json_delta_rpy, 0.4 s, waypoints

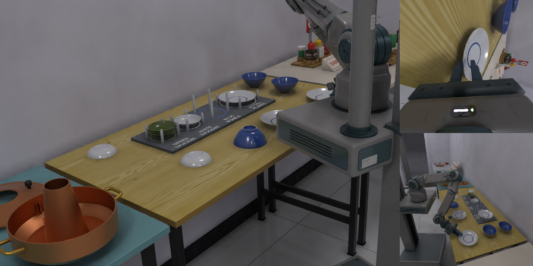R 474 -294 24, 78 -16 -60, 59 -12 80, 20. Base. Camera -896 1017 679, 82 -43 -38, -49 -87 -8

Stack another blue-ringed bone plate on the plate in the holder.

{"arm": {"rotation": {"roll": -0.1, "pitch": 0.1, "yaw": 0.3}, "grip": 0.02}}
